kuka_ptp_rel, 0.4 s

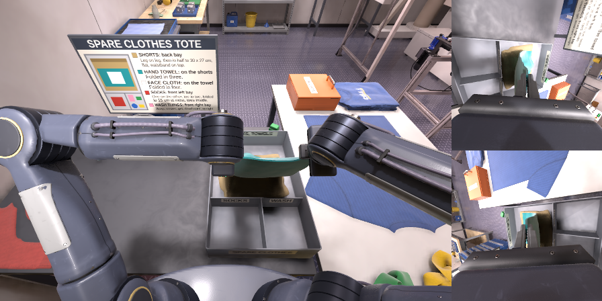R joints -52 -9 -25 123 -57 62 -38, 395 -236 368, 53 -24 -81, -84 -1 -54, 3. L joints 8 42 85 111 -77 93 1, 394 6 369, 55 0 -84, 84 0 55, 3. Torso joints 573. Base. Head 0 49. Camera 50 0 784, 66 0 -75, 0 -100 0

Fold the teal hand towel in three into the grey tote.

R: PTP_REL {A1 -3.13, A2 -5.10, A3 1.73, A4 3.58, A5 -2.35, A6 3.81, A7 3.75}
R: GRIP(3.3)
L: PTP_REL {A1 -0.68, A2 -1.91, A3 2.11, A4 3.60, A5 0.51, A6 0.83, A7 4.09}
L: GRIP(2.4)
